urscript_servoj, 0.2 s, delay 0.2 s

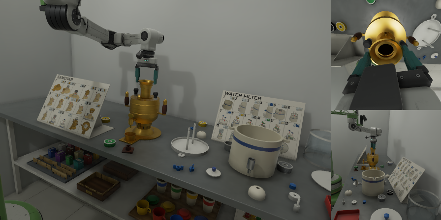R joints -17 79 89 116 -80 -95 -113, 618 -248 300, 0 0 -100, 27 -96 0, 87. Torso joints 507. Base. Camera -313 -831 469, 86 42 -28, 46 -88 9
servoj([-0.3024, 1.3841, 1.5552, 2.0204, -1.4042, -1.6659, -1.9771])
rq_move(20)
set_torso([0.507])
set_base([0.000, 0.000, 0.0000])

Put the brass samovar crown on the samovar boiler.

servoj([-0.3053, 1.3703, 1.5704, 2.0158, -1.3852, -1.6571, -1.9713])
rq_move(46)
